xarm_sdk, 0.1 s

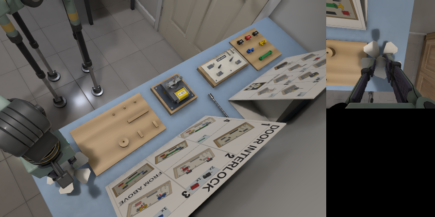R 846 -27 77, 13 -1 -99, 28 -96 5, 26. Camera 979 96 642, -32 31 -90, 42 89 16
arm.set_servo_cartesian([845.9, -27.4, 77.3, 177.2, -7.2, 16.8])
arm.set_gripper_position(182)

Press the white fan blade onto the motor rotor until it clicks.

arm.set_servo_cartesian([831.5, 16.2, 105.3, 175.1, -15.6, 19.3])
arm.set_gripper_position(2)
